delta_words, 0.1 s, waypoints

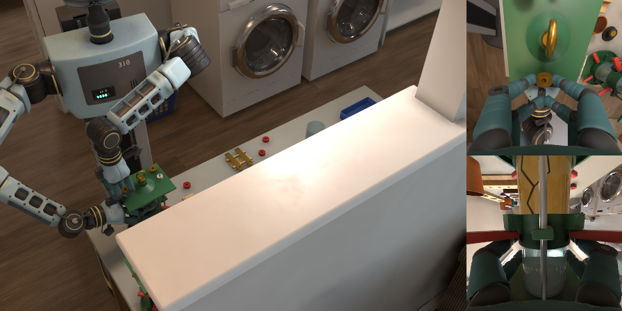R -280 1188 989, 81 21 54, -56 0 83, 68, tips 19 -42 131, 19 43 131, -19 38 131, -19 -38 131. L -334 1102 949, 0 100 0, 64 0 -76, 18, tips 18 17 130, 19 -18 131, -19 -6 127, -19 6 127. Base. Camera 1343, -1 71 70, 100 2 0

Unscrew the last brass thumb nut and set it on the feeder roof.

R right 1 near 1 tipaway 1 close 14t499534494i503451482m503453481r503546484 L right 14 near 6 ccw 48 close 14t500494499i500511496m500498501r500502501 B500500500
